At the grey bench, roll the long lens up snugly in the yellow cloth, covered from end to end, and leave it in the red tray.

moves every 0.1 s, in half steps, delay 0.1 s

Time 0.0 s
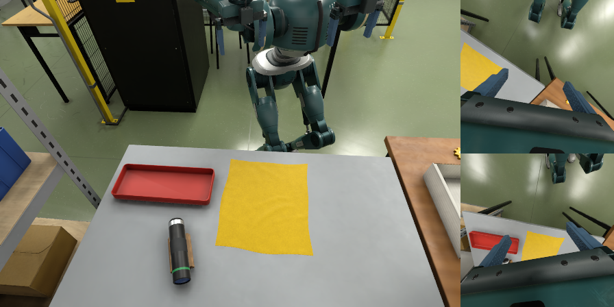C549 R505600437500600500595500531110e458567493 L579599437500600501595500531110e625558495

hold
B502498499
B507494497
B513489494
B520482490
B526477487
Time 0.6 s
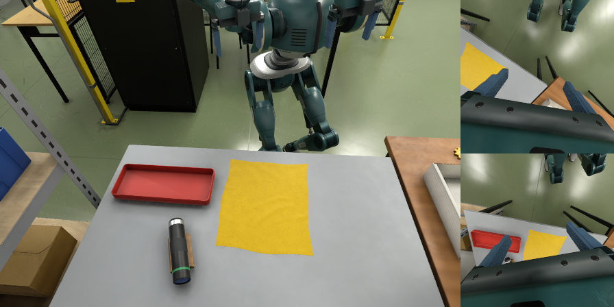C549 R502600433500600500596500529110e456567490 L576599432500600500595500530110e623558491

B532472485
B535469484
B538466482
B540464480
B541464480
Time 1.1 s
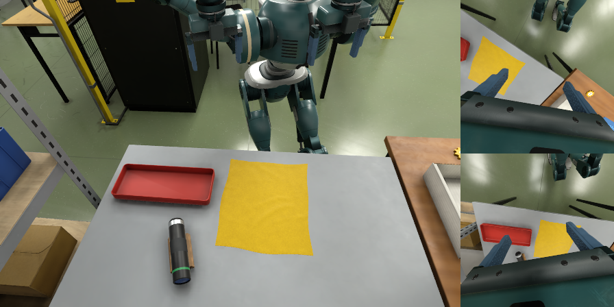C549 R485600415500600500597500523110e444567476 L559599409500600501597500524110e611558467

B541463480
B539465481
B537467482
B533470484
B529474486
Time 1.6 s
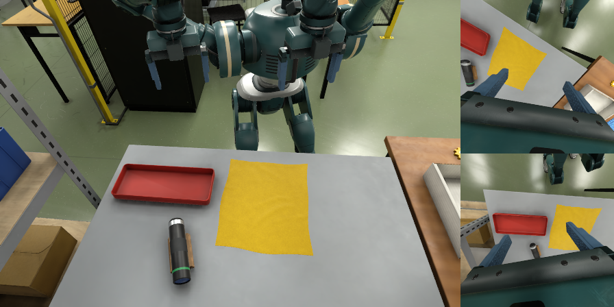C549 R464600395500600500599500516110e428567459 L538599384500600501599500517110e593558438

B524479488
B518484491
B512490494
B505495498
hold
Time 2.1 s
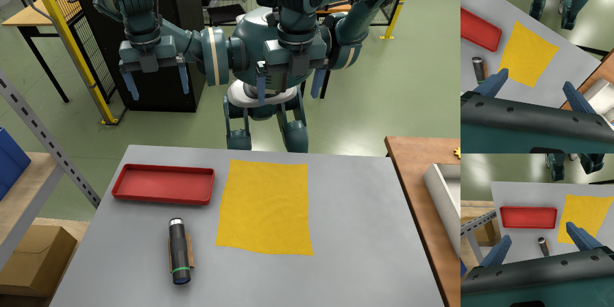C549 R454600386500600500599500513110e418567450 L527599373500600501599500513110e583558422

hold
hold
hold
hold
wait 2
R497502499500504500500
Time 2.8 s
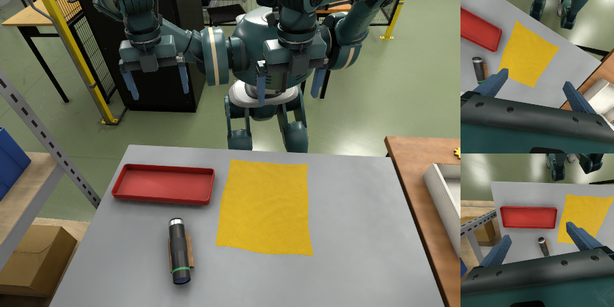C549 R454600387500600500599500513110e418567450 L527599373500600501599500514110e583558422

R491502501499510498500
R485504503499516498500
R481508503499522498500
R476510504499530496500
R470514505498536494500
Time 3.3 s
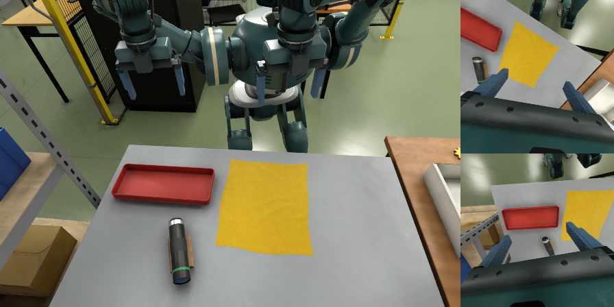C549 R451601387501600499600499502110e416569451 L527599373500600501599500514110e583558422

R466518506500542493500
R466520506500548493500e478532514
R464526504502554492500e475538514
R466532506503556491500e475542514
R467536505505558490500e477544513
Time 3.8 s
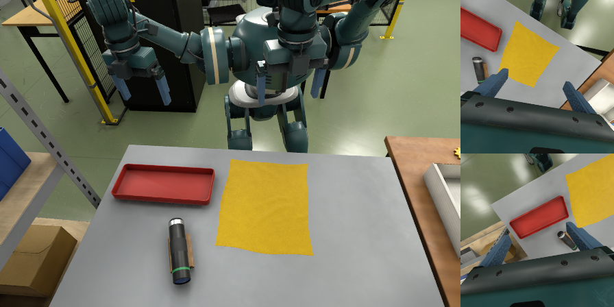C549 R442606389508600497592492461110e411577456 L527599373500600501599500514110e583558422

R469540504507562488500e476548511
R474544500510564489500e477552505
R482548498511564488500e478554500
R490552495514566488500e480558494
R496552493515564490500e482558488
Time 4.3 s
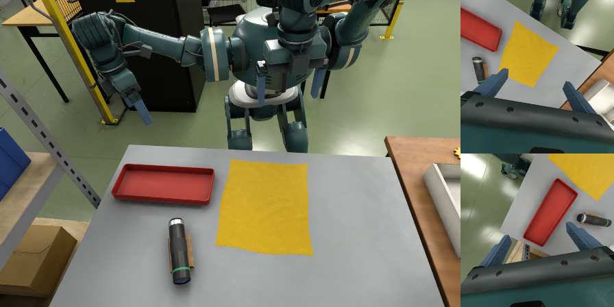C549 R434617389517598497554488416110e404591458 L527599373500600501599500514110e583558422

R505554490515562490500e486556483
R513554484518562491500e488560474
R520552482520562494500e493552467
R527548480519558497500e496546464
R533542478519556500500e497544459
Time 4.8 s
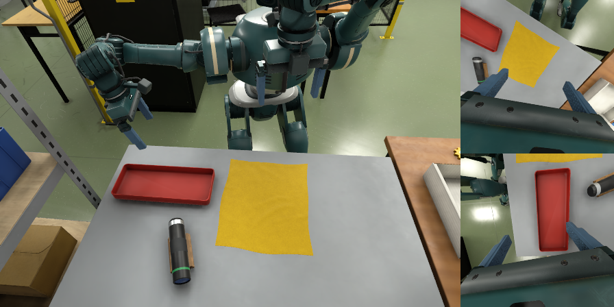C549 R435632386525597500496501400110e401606453 L527599373500600501599500514110e583558422

R539538475519554500500e503540453
R543534474517552503500e506532451
R546530475516550506500e509528449
R544524476514548510500e512516449 Le502498499
R544520476512546511500e512510449
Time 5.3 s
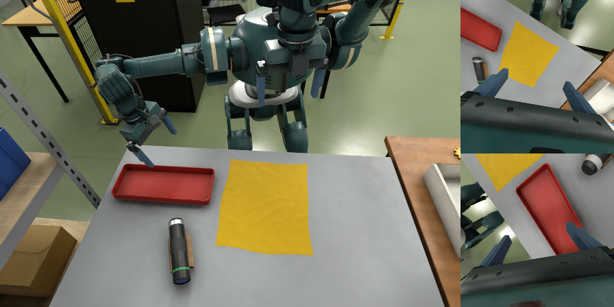C549 R445642380525597504450517415110e402616440 L527599373500600501599500514110e583558422

R546514475509546513500e515502450 Le500502500
R542512480508542512500e514498452
R537506483504538514500e516494459 Le500502500
R535504484503536515500e518492462
R531502485500534514500e519488466
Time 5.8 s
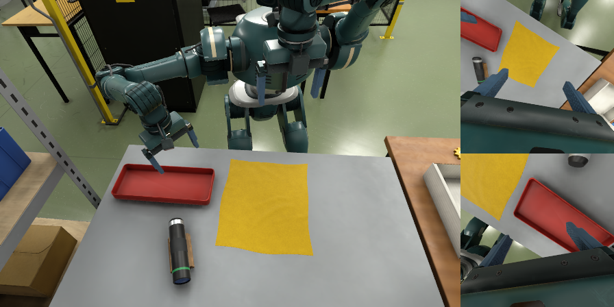C549 R456646374516599505419516443110e406616427 L527599373500600500599500514110e583558422

R526502485499532513500e516486470
R521500489498528511500e514484477
R517498489497524509500e511486481
R513498491497520509500e513488480
R513498494498516508500e509488485
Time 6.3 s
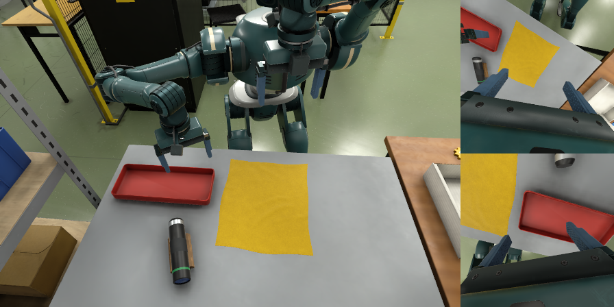C549 R463647370505600502405506468110e410613419 L527599373500600501599500514110e583558422

R508498495497512507500e508492487
R505498497498508504500e502494496
R503498498498504501500
hold
R500500500
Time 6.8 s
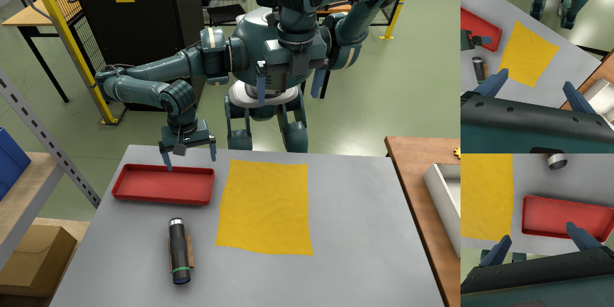C549 R465646369500600500402500478110e412610416 L527599373500600501599500514110e583558422

hold
hold
R499504479500500500460 L516516502500490500460
R495506456500500500460 L532534505500478500460
R493510431500500500463 L547548505500470500460
R491510413 L554556506500466500460e555488514
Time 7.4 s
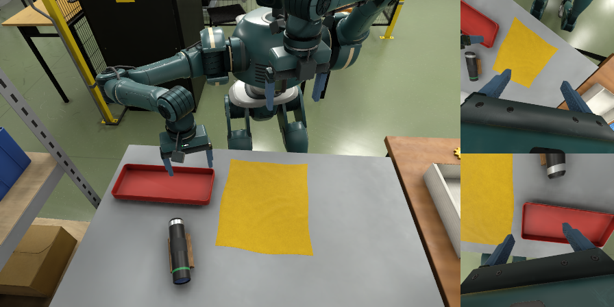C549 R464647363500600500402500478091e413611414 L532604374500600501597500524095e587557422

R491512406 L557560506500464500460e553488515
R490512404 L557560506500462500460e550492515
R489514402 L557560506500462500460e546494515
R490514401 L558560508500462500462
R491512406499500503500 L558558508500462500500
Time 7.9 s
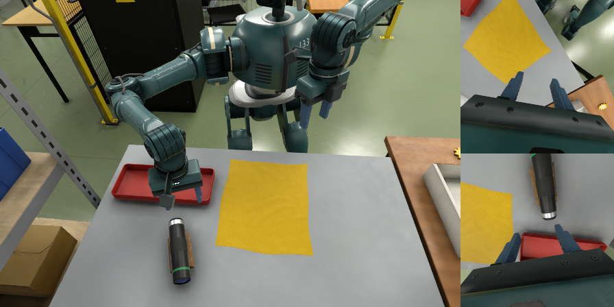C549 R461651337501600500402501478068e423610402 L547620376500600500583500556050e601555426

R491510410 L559558507500462500500e550512500
R493508431 L557560506500464500500e554520496
R494506451 L558562505500462500500e556524494
R496502476 L557560506500462500500e553524497
R499500491 L558560508500462500500e555530497
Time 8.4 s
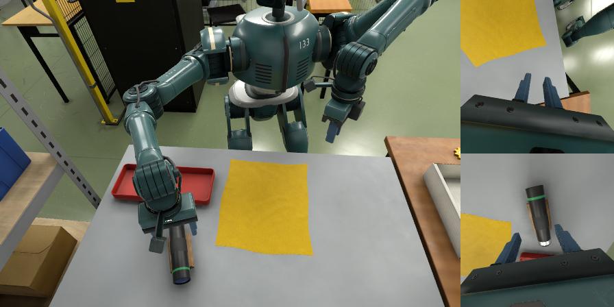C549 R459653319500600500402500478068e439610390 L563636377500600500558500581026e614558427

L558560508500462500500e559536495
L558558508500464500500e561542494
L557558506500464500500e560546497
L555558507500464500500e558552498
L544546505500470500500e548546500
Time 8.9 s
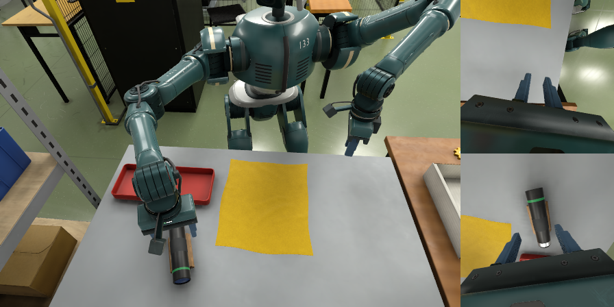C549 R459653319499600500402499478068e440609390 L578652379500600500527500596026e630569425

L531532504500480500500e534536501
L516516502499490498500e517520501
hold
L500500500
hold
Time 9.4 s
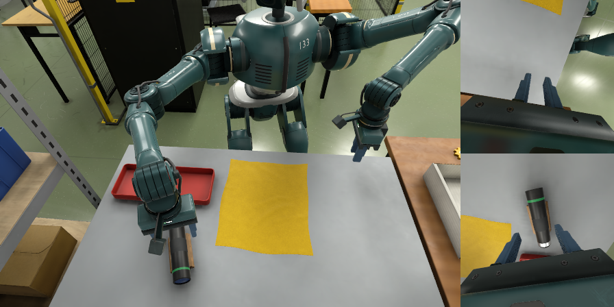C549 R459653319499600500402499478068e440610390 L584658380500600500514500599026e638576426

R500504500
R497528499502502499500
R494556499
R493568500
R496562501
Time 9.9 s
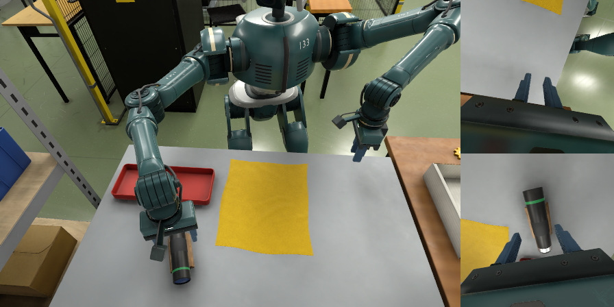C549 R458661319500600501402500479068e439612390 L584658380500600500515500599026e638576425

R500552500
R500544500
R500528500
hold
hold
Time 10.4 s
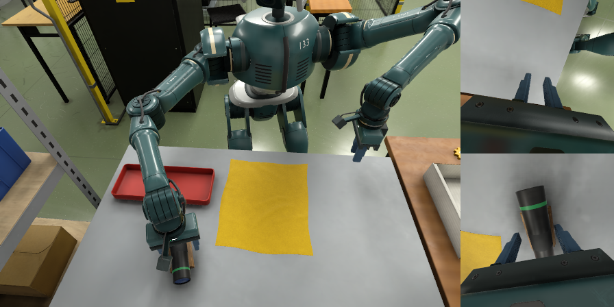C549 R458672319499600500402500479068e438618390 L584658380500600500515500599026e638576425

R500498500499502498492
hold
R500500500500500500500
R500502500500500500492
hold
